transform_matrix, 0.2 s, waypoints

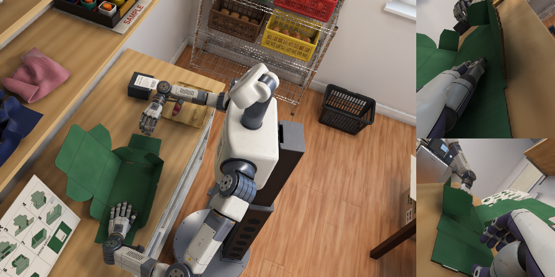R 431 -258 898, 13 58 -81, 18 79 59, 33, tips 15 23 124, 21 71 125, 4 71 125, -13 72 122, -27 74 109. L 456 207 806, 3 -32 -95, -4 95 -32, 30, tips 56 -104 75, 27 -143 97, 4 -154 101, -18 -144 98, -40 -123 85. Base. Camera 275 860 2366, -7 -61 -79, -98 -9 15
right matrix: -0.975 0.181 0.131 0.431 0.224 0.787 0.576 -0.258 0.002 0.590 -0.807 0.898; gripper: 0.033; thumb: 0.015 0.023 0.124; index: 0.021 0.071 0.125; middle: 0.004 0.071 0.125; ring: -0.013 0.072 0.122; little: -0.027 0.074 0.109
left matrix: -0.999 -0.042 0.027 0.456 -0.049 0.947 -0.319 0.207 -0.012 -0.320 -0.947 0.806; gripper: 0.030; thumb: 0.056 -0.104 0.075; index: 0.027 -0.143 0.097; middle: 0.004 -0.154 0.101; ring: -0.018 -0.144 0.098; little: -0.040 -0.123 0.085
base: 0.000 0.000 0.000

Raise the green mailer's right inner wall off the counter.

right matrix: -0.975 0.183 0.129 0.433 0.224 0.787 0.575 -0.257 0.003 0.589 -0.808 0.898; ring: -0.013 0.073 0.122
left matrix: -0.999 -0.038 0.008 0.452 -0.038 0.969 -0.245 0.213 0.002 -0.245 -0.970 0.790; gripper: 0.015; thumb: 0.056 -0.104 0.074; index: 0.027 -0.134 0.106; middle: 0.007 -0.131 0.120; ring: -0.018 -0.141 0.102
